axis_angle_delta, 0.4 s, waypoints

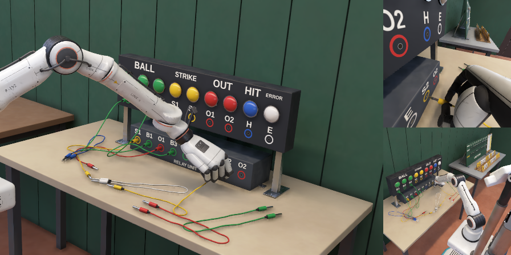R 795 -405 38, 47 0 -88, -1 -100 -1, 0, tips 26 50 154, 26 77 156, 9 64 88, -15 61 79, -31 60 71. Base. Camera -639 -1308 755, 77 56 -30, 60 -80 7

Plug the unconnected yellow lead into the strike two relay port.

position: 1.3 0.0 0.2; rotation: -0.98 0.19 -0.06 0.3; thumb: 0.2 0.9 -0.4; index: 0.1 -0.8 -0.5; middle: 0.0 0.0 0.0; ring: 0.0 0.0 0.0; little: 0.0 0.0 0.0
base: 0.0 0.0 0.0
